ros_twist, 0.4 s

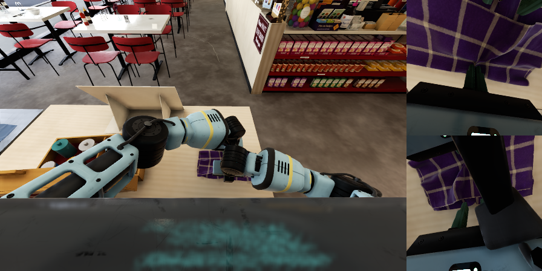R 362 -92 39, 22 -1 -98, -6 -100 0, 29. L 476 -108 14, 10 -1 -100, 5 100 0, 2. Base. Head 0 52. Camera 103 0 625, 62 0 -78, 0 -100 0

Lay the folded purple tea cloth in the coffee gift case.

right_twist: {linear: {x: 0.004, y: 0.001, z: -0.020}, angular: {x: 0.00, y: -0.02, z: 0.00}}
right_gripper: {position: 0.029}
left_twist: {linear: {x: 0.000, y: 0.000, z: 0.000}, angular: {x: 0.00, y: 0.00, z: 0.00}}
left_gripper: {position: 0.000}
cmd_vel: {linear: {x: 0.000, y: 0.000}, angular: {z: 0.000}}
head: {pan: 0.00, tilt: 0.00}
